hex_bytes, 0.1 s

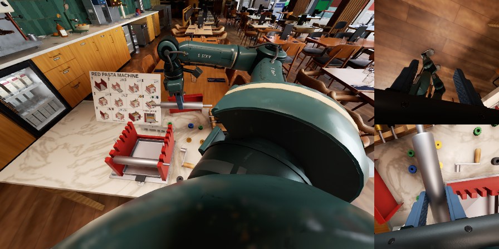R -25 320 430, 15 99 -1, -3 0 -100, 30. L -432 308 -294, 1 100 1, -34 0 94, 61. Base. Head -55 46. Camera 569, 0 72 69, 100 0 0

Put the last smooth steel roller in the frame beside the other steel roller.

71B9027BC800800800FF880080080080080080071C800800800800800
